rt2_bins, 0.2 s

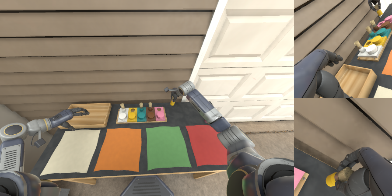R 634 -231 116, 0 0 -100, 100 -9 0, 19, tips 15 29 124, 24 62 125, 6 63 125, -10 42 56, -22 42 51. L 441 386 152, 32 -27 -91, -69 58 -42, 96, tips 15 12 123, 21 -106 124, 4 -106 125, -13 -107 122, -28 -104 102. Base. Camera 114 -3 673, 70 -3 -72, -4 -100 0

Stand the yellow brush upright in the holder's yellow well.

0 127 133 159 128 128 130 244 128 128 128 128 128 128 128 128 128 128 128 128 128 128 128 128 128 128 128 128 128 0 128 128 128 128 128 128 128 128 128 128 128 128 128 128 128 128 128 128
